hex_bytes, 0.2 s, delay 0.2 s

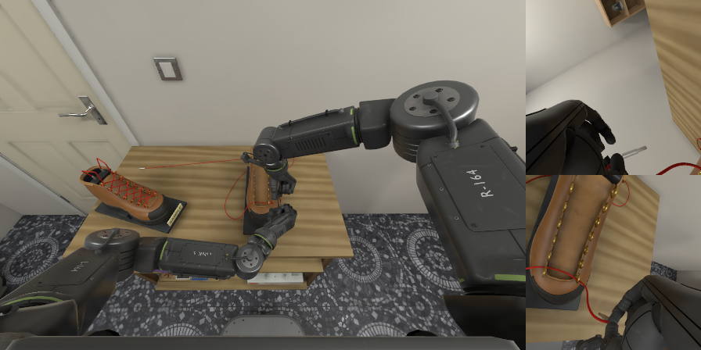R 45 512 326, -9 82 -57, 56 51 65, 0, tips 15 34 90, 16 42 91, 6 38 54, -8 35 48, -18 34 44. L 57 530 313, -3 22 98, -99 14 -6, 6, tips 14 -26 90, 15 -53 92, 5 -37 62, -9 -33 56, -18 -33 50. Base. Head 0 50. Camera 715, 0 77 64, 100 0 0

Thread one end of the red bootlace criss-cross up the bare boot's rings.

800800800800800800FFF80080080080080080080080080080080080080080080080D80386B7D27C98EFEC4800800800800800800800800800800800800800800800800800800800800
